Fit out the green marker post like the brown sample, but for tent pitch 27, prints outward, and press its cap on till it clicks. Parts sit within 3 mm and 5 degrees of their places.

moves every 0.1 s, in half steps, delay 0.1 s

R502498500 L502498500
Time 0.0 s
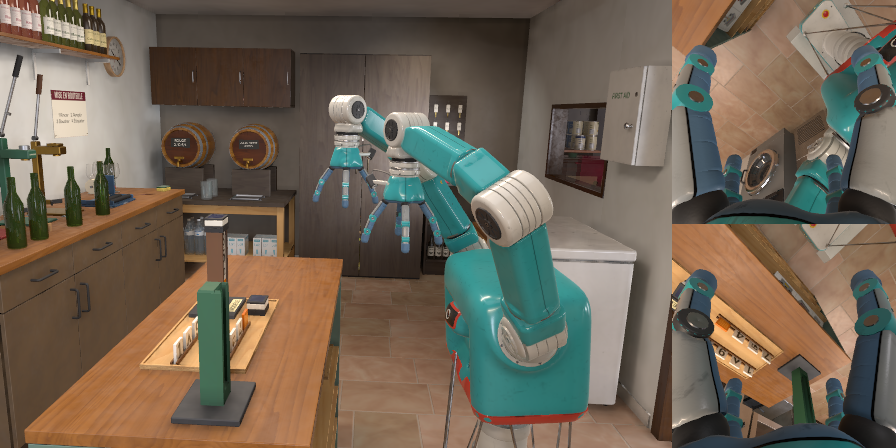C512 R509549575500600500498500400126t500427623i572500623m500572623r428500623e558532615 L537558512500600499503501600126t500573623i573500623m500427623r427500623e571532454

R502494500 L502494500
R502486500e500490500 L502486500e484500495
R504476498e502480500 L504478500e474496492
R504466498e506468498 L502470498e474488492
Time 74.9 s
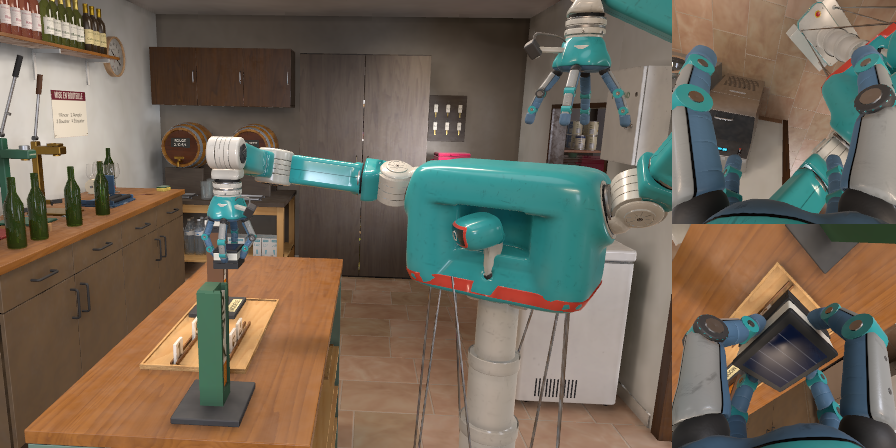C512 R447570523501600500400501506042t500471623i534500623m500527622r466500623e464532592 L600498474500600500418500558126t500573623i573500623m500427623r427500623e662480462

R500480391i453498470r547498470
R500490393i453498470r547498470
R499496401i453498470r547498470
R498500421t500534480i453498470r547498470
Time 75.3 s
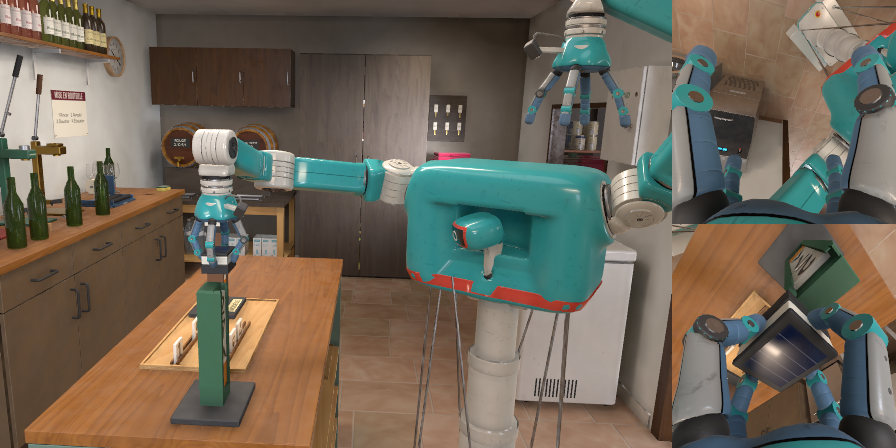C512 R446568500501600500400501506042t500471623i534500623m500527622r466500623e469532567 L600498474500600500418500558126t500573623i573500623m500427623r427500623e662480462

R499500447i453498470r547498470
R499498474i453498470r547498469
R499496492i453498470r547498469
Ri453498470r547498470
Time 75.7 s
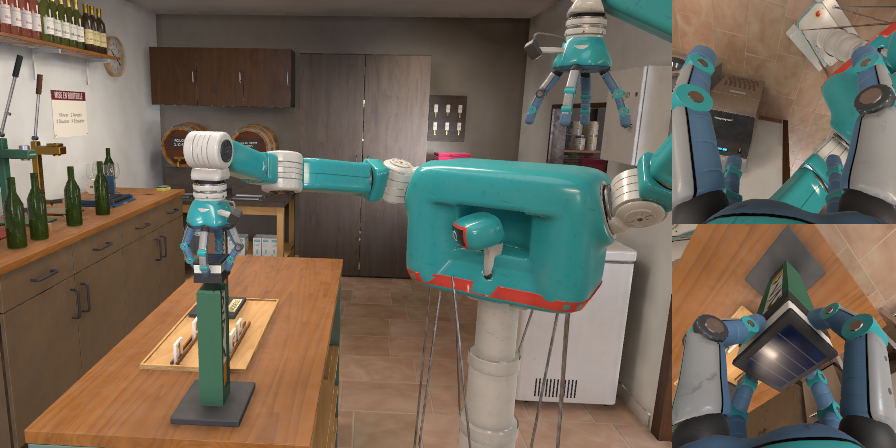C512 R446569492500600500400500506042t500471623i534500623m500527622r466500623e473531557 L600498474500600500418500558126t500573623i573500623m500427623r427500623e662480462

Ri453498470r547498470
Ri453498470r547498469
Ri453498470r547498469
Ri453498470r547498469
Ri453498470r547498469
Ri453497470r547497469
Ri453497470r547497469
Ri453497470r547497469
Ri453497470r547497469
R502498502i453497470r547497469
R504504502500500502500i453497470r547497469
R504512502i453497470r547497469
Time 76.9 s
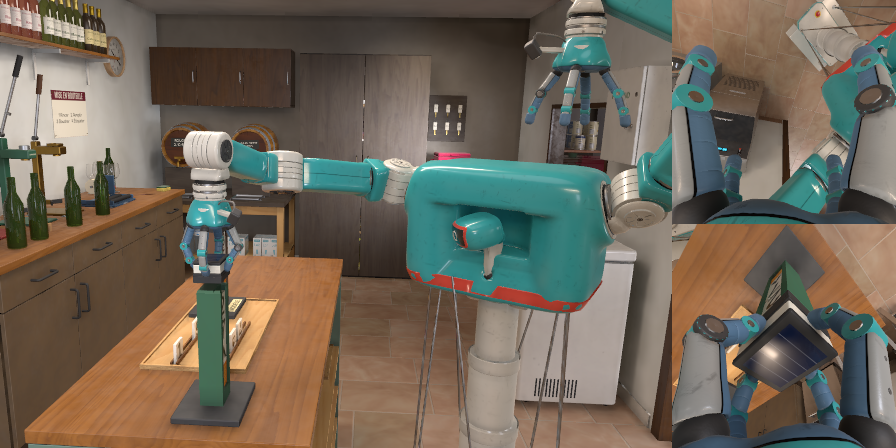C512 R446569492500600500400500506042t500471623i534500623m500527622r466500623e472532558 L600498474500600500418500558126t500573623i573500623m500427623r427500623e662480462

R504518502500500502500i453497470r547497469
R504518501500500502500i453497470r547497469
R502516500i453497470r547497469
R502512500i453497470r547497469
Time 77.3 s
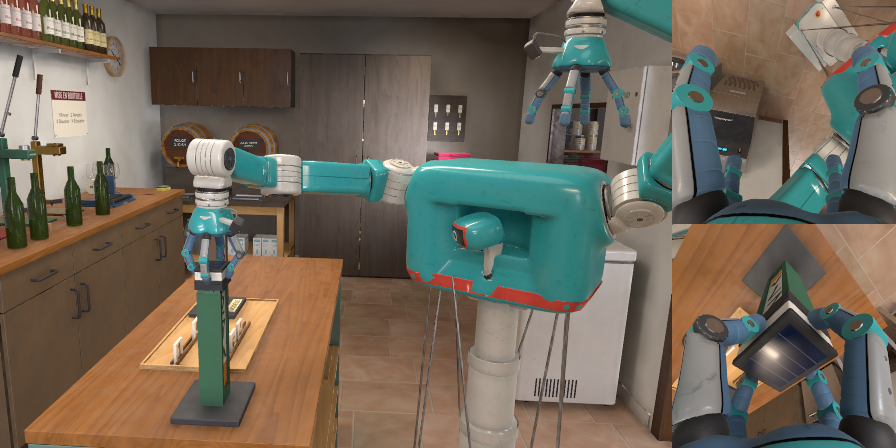C512 R447573492499600500400499506042t500471623i534500623m500527622r466500623e472534559 L600498474500600500418500558126t500573623i573500623m500427623r427500623e662480462

R502506502i453497470r547497469
Ri453497470r547497469
Ri453497470r547497469
Ri453497470r547497469
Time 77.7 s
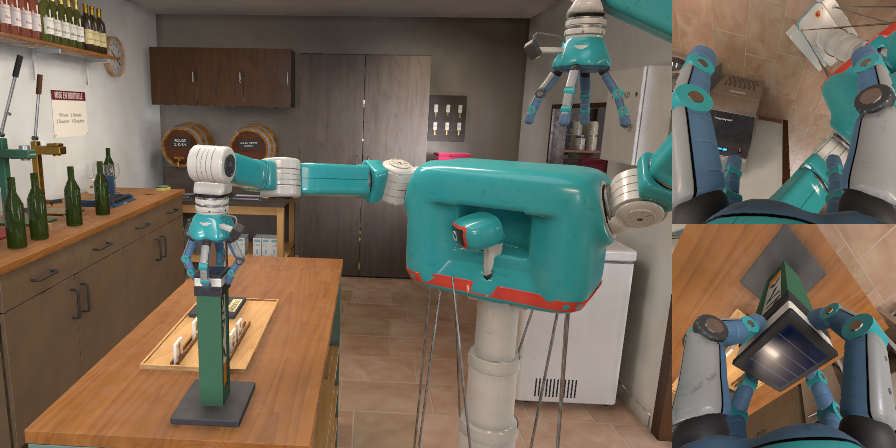C512 R446575492498600500400498506042t500471623i534500623m500527622r466500623e471535559 L600498474500600500418500558126t500573623i573500623m500427623r427500623e662480462

R502496502i453497470r547497469
R502502502i453497470r547497469
R502510502i453497470r547497469
R502516502i453497470r547497469
R502522502i453497470r547497469
Ri453497470r547497469
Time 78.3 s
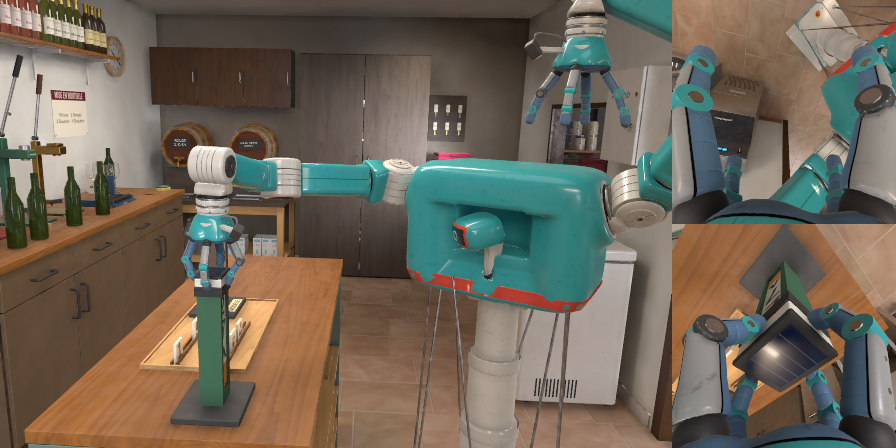C512 R446575492498600499400498506042t500472622i534500623m500527622r466500623e471535560 L601498474500600500418500558126t500573623i573500623m500427623r427500623e662480462

hold
hold
R502504502e500494500
R502492502
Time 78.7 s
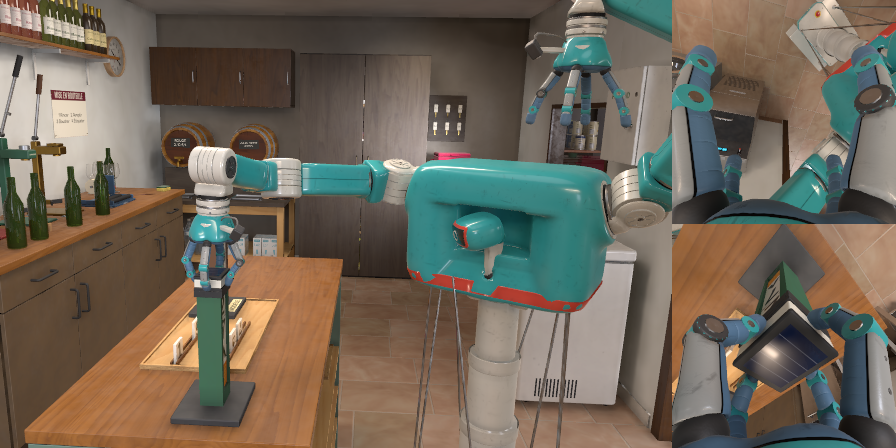C512 R446575492498600499400498506042t500472622i534500623m500527622r466500623e471534559 L600498474500600500418500558126t500573623i573500623m500427623r427500623e662480462

R502490502
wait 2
Rt500519492i472500489m500475488r528500489
Rt500499500i499500500m500499500r501500500
Rt500498500i501500500m500502500r499500500
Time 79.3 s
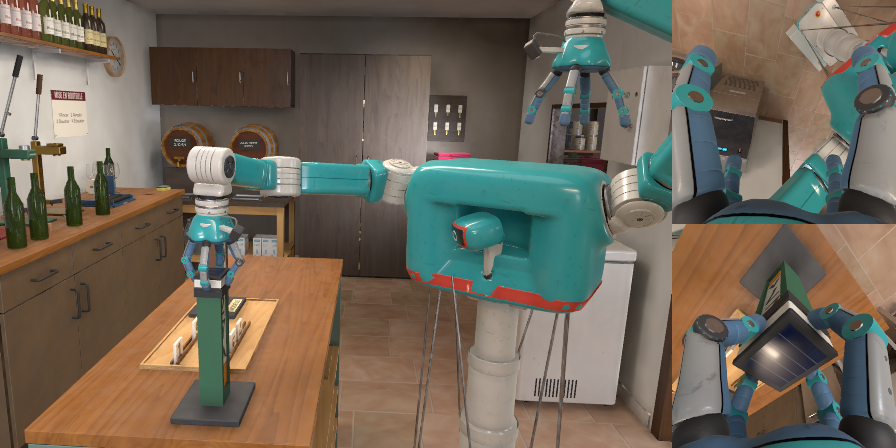C512 R446575492498600500400499506043t500471622i535500623m500527622r466500623e471534559 L600498474500600500418500558126t500573623i573500623m500427623r427500623e662480462

R504490502t500498500i502500500m500503500r498500500
Rt500498500i502500500m500502500r497500500
Rt500497500i503500500m500502500r497500500
R502498502m500501499
